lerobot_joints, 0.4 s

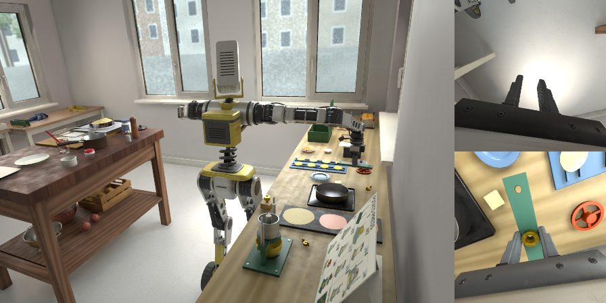R joints 67 93 -92 77 -83 66 -102, 298 -621 107, 0 0 -100, 100 -10 0, 32. L joints 72 48 -83 99 77 -85 19, 450 221 127, 0 0 -100, 52 86 0, 28. Torso joints 457. Base. Camera -1418 -686 807, 84 41 -35, 42 -91 -6
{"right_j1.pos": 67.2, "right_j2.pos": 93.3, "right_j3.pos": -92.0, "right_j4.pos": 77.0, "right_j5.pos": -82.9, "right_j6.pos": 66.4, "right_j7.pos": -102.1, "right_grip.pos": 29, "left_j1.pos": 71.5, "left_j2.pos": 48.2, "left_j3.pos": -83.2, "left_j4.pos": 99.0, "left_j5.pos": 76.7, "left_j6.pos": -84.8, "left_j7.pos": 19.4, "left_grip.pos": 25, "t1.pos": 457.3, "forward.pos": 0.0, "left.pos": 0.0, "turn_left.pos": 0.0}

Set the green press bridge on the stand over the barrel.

{"right_j1.pos": 79.6, "right_j2.pos": 98.8, "right_j3.pos": -89.4, "right_j4.pos": 95.1, "right_j5.pos": -89.0, "right_j6.pos": 80.5, "right_j7.pos": -76.4, "right_grip.pos": 0, "left_j1.pos": 71.8, "left_j2.pos": 48.3, "left_j3.pos": -83.6, "left_j4.pos": 99.0, "left_j5.pos": 76.9, "left_j6.pos": -84.5, "left_j7.pos": 19.5, "left_grip.pos": 25, "t1.pos": 457.5, "forward.pos": 0.0, "left.pos": 0.0, "turn_left.pos": 0.0}
